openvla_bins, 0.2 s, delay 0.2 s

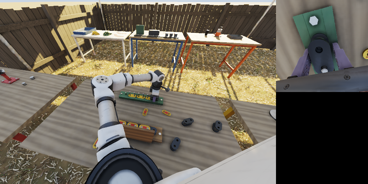R 137 51 771, 1 70 71, -22 69 -69, 46. Base. Camera 618, 0 -71 -71

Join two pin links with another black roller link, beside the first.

130 114 112 128 127 127 106 128 128 128
